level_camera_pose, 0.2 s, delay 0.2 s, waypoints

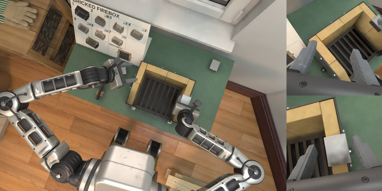R 203 986 70, 22 80 56, 93 0 -36, 63. L -58 860 185, 66 72 22, 32 0 -95, 59. Base. Camera 1184, -1 100 10, 100 1 0
R551747268522580556593500464063 L486715296566572522532500405059 B500500500

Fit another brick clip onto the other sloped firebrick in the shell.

R551745268522580556594499465060 L486715296566572523533499406059
